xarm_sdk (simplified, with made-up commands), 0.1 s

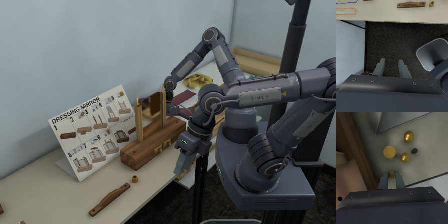R 423 -426 32, 24 17 -96, 57 -82 0, 19. L 348 320 376, 32 13 -94, -58 -76 -30, 38. Base. Camera 398 975 983, -1 -84 -54, -100 1 0
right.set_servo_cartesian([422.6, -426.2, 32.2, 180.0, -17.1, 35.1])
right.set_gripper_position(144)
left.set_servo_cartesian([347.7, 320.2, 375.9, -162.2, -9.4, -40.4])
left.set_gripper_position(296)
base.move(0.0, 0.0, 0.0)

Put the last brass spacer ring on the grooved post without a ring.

right.set_servo_cartesian([421.7, -423.2, 86.4, 180.1, -17.1, 33.8])
right.set_gripper_position(0)
left.set_servo_cartesian([347.4, 320.6, 375.9, -162.2, -9.5, -40.4])
